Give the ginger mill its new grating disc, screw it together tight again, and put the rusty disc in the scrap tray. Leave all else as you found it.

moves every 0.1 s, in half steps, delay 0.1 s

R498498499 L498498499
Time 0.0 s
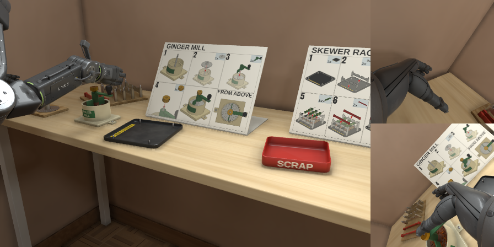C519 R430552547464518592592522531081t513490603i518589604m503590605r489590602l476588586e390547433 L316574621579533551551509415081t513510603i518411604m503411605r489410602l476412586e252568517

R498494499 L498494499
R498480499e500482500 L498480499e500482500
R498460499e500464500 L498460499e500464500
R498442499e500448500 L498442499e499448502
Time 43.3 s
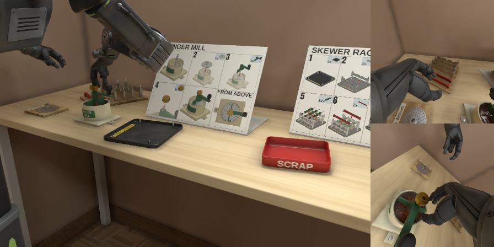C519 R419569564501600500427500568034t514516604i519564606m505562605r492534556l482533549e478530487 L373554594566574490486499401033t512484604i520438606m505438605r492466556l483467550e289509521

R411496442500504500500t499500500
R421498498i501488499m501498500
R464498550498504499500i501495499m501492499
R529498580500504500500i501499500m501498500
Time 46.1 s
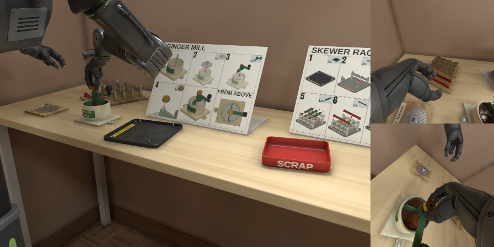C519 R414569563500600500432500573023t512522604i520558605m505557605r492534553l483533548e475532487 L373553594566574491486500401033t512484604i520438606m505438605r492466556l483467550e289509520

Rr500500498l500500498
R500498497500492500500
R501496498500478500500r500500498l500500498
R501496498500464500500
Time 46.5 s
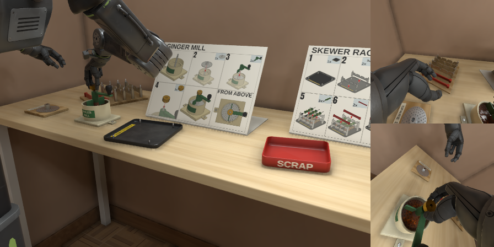C519 R414569563500600500430500572022t512522605i521557605m505557605r492534551l482533546e475531487 L373553594567574491486500401033t512484604i520438606m505438605r492466556l483467550e289509520

R501494498500454500500
R500494497500454500500r500501498l500501499
R500492497500460500500
R500490497500472500500
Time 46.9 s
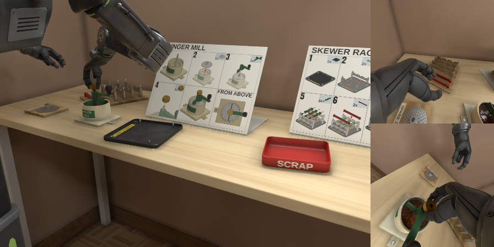C519 R413568563501600500414501552022t512522605i521557605m505557605r492534548l482533544e475528490 L373553594566574491486500401033t512484604i520438606m505438605r492466556l483467550e289509520

R501484498
R502470497 L518504483500506500500
R501450496 L548518461500518500500
R502440481 L575530439500528500500
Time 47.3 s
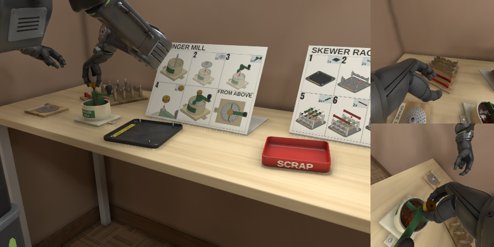C519 R414565563501600500411501546022t512522605i521557605m505557605r492534548l482534544e475527492 L374554593566574490485500401033t512484604i520438606m505438605r492466556l483467550e289509521

R501444456e533484490 L592538427502536501500
R503462424500498500500 L601538421500538500500
R504480392r500501499l500501499 L602538420500540500500
R503494374 L602540417500540500500
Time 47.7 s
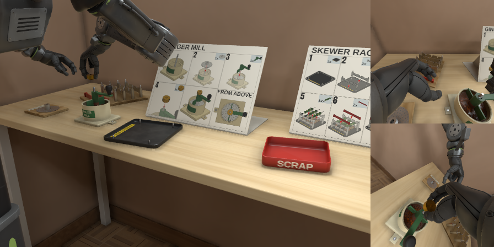C519 R414557554501600501411501545022t512522605i521557605m505557605r492535548l482534544e481525488 L390561580563574476464500407033t512484604i520438606m505438605r492466556l483467550e296514523

R502504366 L601540418500538500500
R501518374499498502500 L590540425500534500500e561530516
R502538393 L573538440500524500500e553526513
R501562417497496500500 L556536457501516498500e542522507
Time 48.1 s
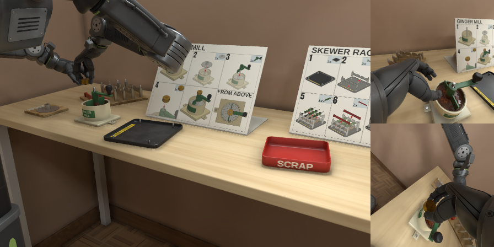C519 R414559534501600501411500545022t512522605i521557605m505557605r492535547l482535543e489528476 L405567569557574464447500415033t512484604i520438606m505438605r492466556l483467550e305519526

R500590444 L542538469
R498610466 L532538474
R499624482500498500500 L528536476
R499626489500498500500 L522530481
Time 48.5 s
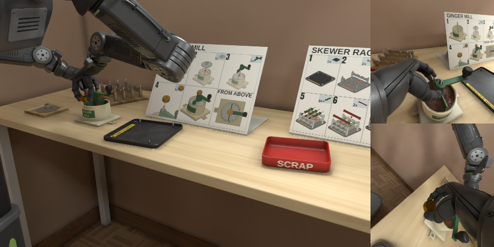C519 R414573528501600500410501544022t512522605i521557605m505557605r492535547l482535543e490531469 L410573565556574463444500417033t512484604i520438606m505438605r492466556l483467550e309522526

R500616493 L515518487
R500598493
R501572496
R500554497
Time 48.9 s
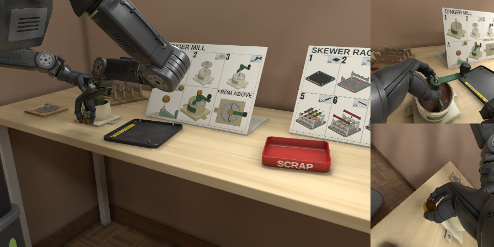C519 R414592527500600500410501543022t512522605i521557605m505557605r492535547l482535543e486537465 L413576563556574463444500417033t512484604i520438606m505438605r492466556l483467550e312524525

R500542497
R500532497
hold
hold
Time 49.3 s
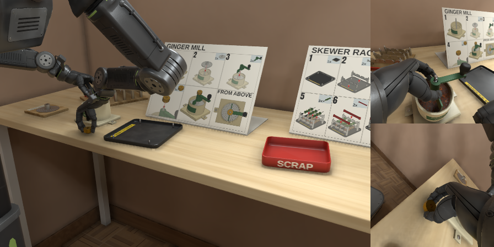C519 R415598527501600500410501543022t512522605i521557605m505557605r492535547l482535543e484538465 L413576563556574463444500417033t512484604i520438606m505438605r492466556l483467550e312524525

hold
Rt504518494r499501499
hold
hold
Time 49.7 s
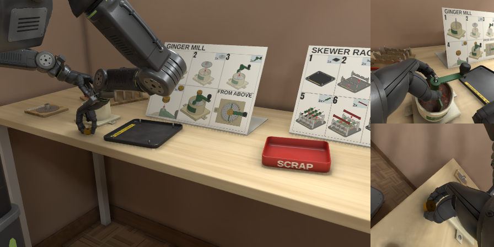C519 R414598527501600500410501543022t513522604i521557605m505557605r491536547l482535543e484538465 L413576563556574463444500417033t512484604i520438606m505438605r492466556l483467550e312524525

hold
hold
R500500500
hold
Rt501518494
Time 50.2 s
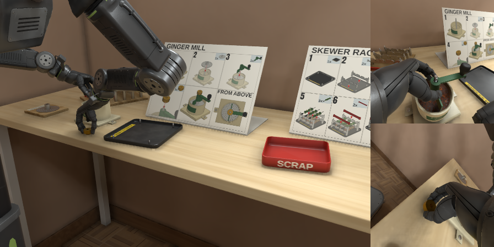C519 R414598527501600500410501543022t514522604i521557605m505557605r491536547l482535543e484538465 L413576563556574463444500417033t512484604i520438606m505438605r492466556l483467550e312524525

hold
R498498499
hold
hold
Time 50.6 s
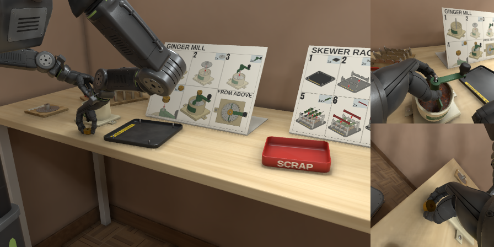C519 R414598527501600500410501543022t513522604i521557605m505557605r491536547l482535543e484538465 L413576563556574463444500417033t512484604i520438606m505438605r492466556l483467550e312524525

R498500499t501514496i498492498m500494498 L498498499499498502500t500497500i500504500m500503500
Rt500505499i499497499m500498499 L497496498500496503500t500495500i500506500m500505500
Rt500499500i500501500m500501500 Li500506500m500505500
Rt500499500i500502500m500501500 Lt500496500i500506500m500505500
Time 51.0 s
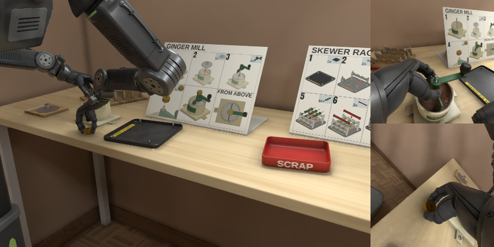C519 R414598527501600500410501543025t513520604i521558605m505558605r491536547l482535543e484539465 L412575563556575463445500416025t513480604i520443606m505442605r492466556l483467550e311524525

Rt500499500i500502500m500502500 Lt500496500i500506500m500505500
Rt500498500i500503500m500502500 Li500506500m500505500
Rt500494500i500505500m500506500r500499501l500500501 Lt500501500i500501499m500505500
Rt500493500i500505500m500506500l501498502 Lt500499500i499504499m500501500r500500499
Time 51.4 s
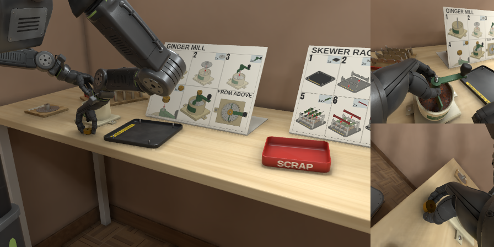C519 R414598527501600500410501543029t513519604i521560605m505560605r491536547l482535543e484539465 L412575563556575464446500416019t512478605i521446606m505446606r492466556l483467550e311524525

R500498497t500496500r500498505l500498504 Lt501492498i499506498m500503498l500500499
Rr500499504l500499503 L500494497t501484496i498510498m500505497r500500497l500500498
Ri499501500l500500502 L500472497t502481494i498511496m500508496
Rr500500502l501500501 L500446497l501500498
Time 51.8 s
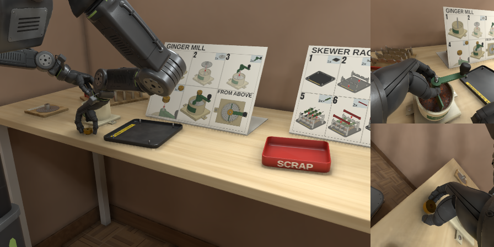C519 R414598527501600500410501543039t512514604i521565605m505565605r491534551l482533546e484539465 L412575563556575464446500416017t512477604i520447606m505447605r492466554l482467549e311524525

Rl501500501 L500426497i498512496m499509497r500500498l501500498
Rr500500502l500500501 L500418497m499508497r500500498
Rl500500501 L500414497r500500498l500500498
R500494500r500500502l500500501 L494416498500500500500r500500498l500500498
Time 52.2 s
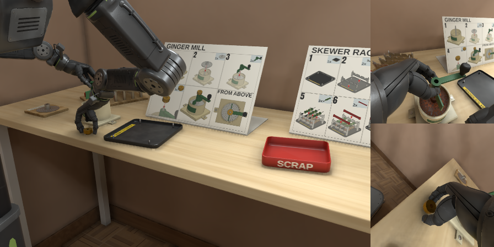C519 R414598527501600500410501543039t512514604i520565605m505565605r491534553l482533548e484539465 L413563563556575464446500416016t512477604i520448606m505447605r492466552l483467546e308520527

R498472499l501500501 L465432496504496505500
R500444497r500500502l501500501 L432450496506492512500r500500498l500500498
R500424497499508504500l500500501 L395470495510488520500e420454479
R501414498497518508500l500500501 L374486494512486524500
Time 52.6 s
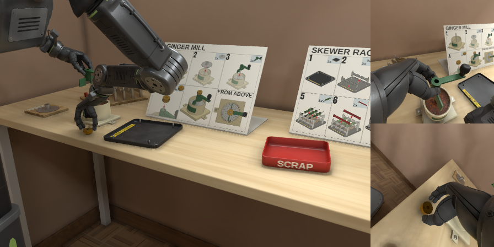C519 R414593527500600500410500543039t512514604i520565605m505565605r491534555l482533549e485538465 L406554563554578467448499414016t512477604i520448606m505447605r492467550l482467544e304516526

R500414500493528512500l500500501 L364500494514486528500r500499498l500499499
R502414501492538514500 L369516493512484530500
R504416501489542517500 L384542494514484531500
R504418501491546518500 L404568494514484531500
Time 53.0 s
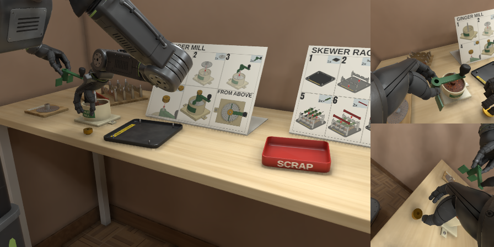C519 R414578527493600497419496559039t512514604i520565605m505565605r491534555l482533550e489535463 L383556563543588478457499410016t512477604i520448606m505447605r492466548l482466543e287508518

R504422505490546520500 L426598494514484531500
R504428511491546518500 L444616495514484531500r499499499l500499500
R504436518491546518500 L456626494514484528500
R504446528491546518500 L464622495513486525500
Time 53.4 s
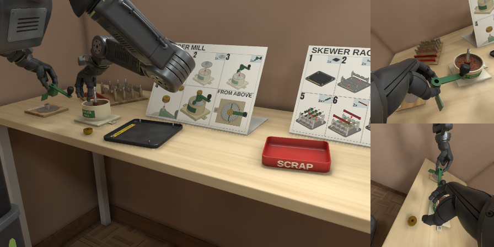C519 R414566529482598494437493578039t512514604i520565605m505565605r491534555l482533550e489536461 L372573563529595488465499406016t512477604i520448606m505447605r491465547l482465543e285513514

R504456538490546520500 L476600495509490517500e520542487
R503466548490546520500 L486576495
R502476560491546518500 L494556495
R502488567491548518500 L498544496500500503500
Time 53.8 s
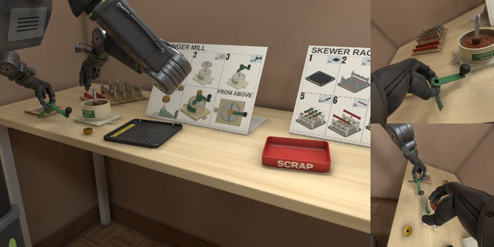C519 R414560536470595495459492591039t512514604i520565605m505565605r491534555l482533550e486538463 L369587563522597493469500405016t512477604i520448606m505447605r491465547l482465543e288519512

R501494574491548518500 L500528497
R502498577491548518500
R503498578491546518500
R503500578491546518500
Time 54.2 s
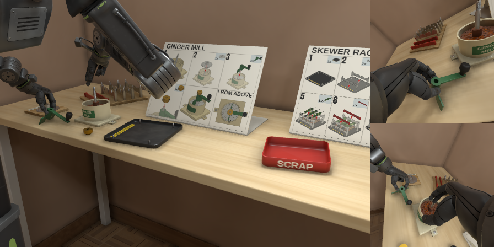C519 R414560547461592498482495598039t512514604i520565605m505565605r491534555l482533550e480540466 L369590563522597493469500405016t512476604i520448606m505447605r491465547l482465543e289520512

R502500580491546518500
R502500577492544517500
R501500554496534512500
R501500531
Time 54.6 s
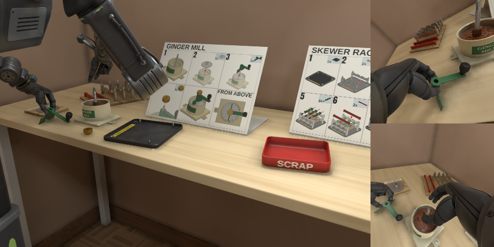C519 R414559561451587504508500600039t512514604i520565605m505565605r491534555l482533550e470543473 L369590563522597493469500405016t512476604i520448606m505447605r491465547l482465543e289520512

hold
hold
R501498498
hold
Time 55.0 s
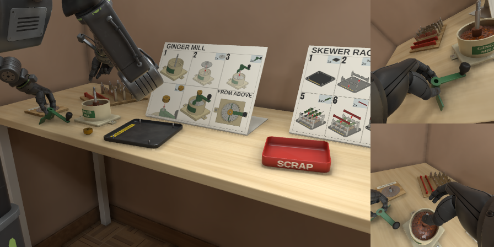C519 R414559563451587506512500599039t512514604i520565605m505565605r491534555l482533550e469543473 L369590563522597493469500405016t512476604i520448606m505447605r491465547l482465543e289520512

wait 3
R502498497
hold
hold
R501534496t500501500 Lt502491498i499506499m500504499
R501568496t501507500i500497500m500497500r500500499 Lt501500500i500501500m500501500
R501594496t500502500i500498500m500498500r500499500 Lt500501500i500499500m500499500
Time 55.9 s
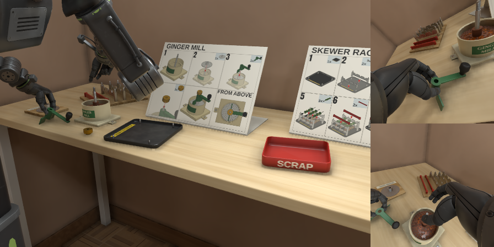C519 R414563563451587506512500599037t513515604i520565605m505565605r491534555l482533550e469544472 L369590562522597493469500405017t512477604i520447606m505447605r491465547l482465543e289520512

R502600494t500504500i500498500m500498500r501500500 Lt500502500i500499500m500498500
R502586494500502500500t500499500r500500501 Lt500502500i500498500m500497500
R502570494 L500496497t500502500i500497500m500497500
R501556496 L494474501t500507500i500491499m500493500r500500502l500500502
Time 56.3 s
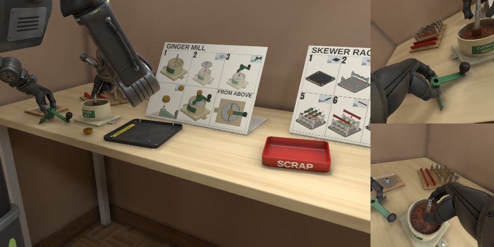C519 R414578562451587506513500599033t513517605i520563605m505563605r492534556l482533550e467547468 L369591562522597493469500405022t512480604i520445606m505444605r491465547l482465543e289520512

R500546497t500499500 L489450501t500505500i500492499r500501503l500501503
R500532497 L485430506t500503500i500495499m500495500r500501506l501503504
L480426513500496497500l501501504
L475438539499490489500l500500503
